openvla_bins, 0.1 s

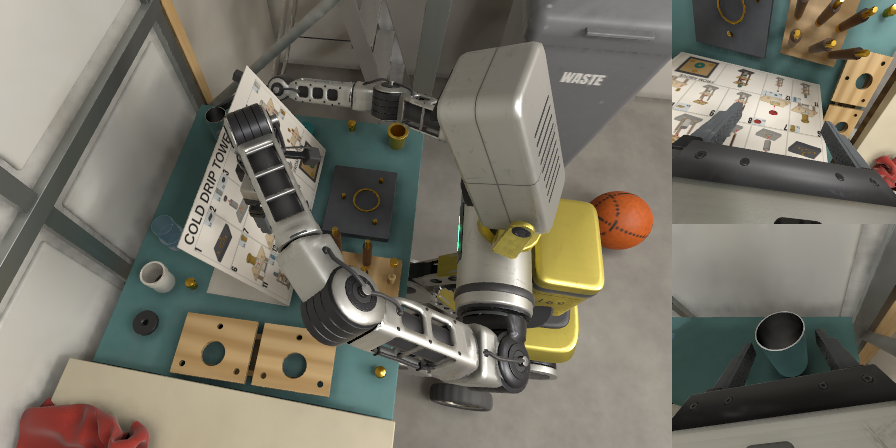R -324 -292 1185, -87 33 38, -13 -88 46, 84. L -117 -45 801, 5 45 89, -18 88 -44, 110. Base. Camera 971, -5 -45 -89

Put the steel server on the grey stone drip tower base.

128 128 128 128 128 128 102 128 128 128 128 128 128 255 128 128 128
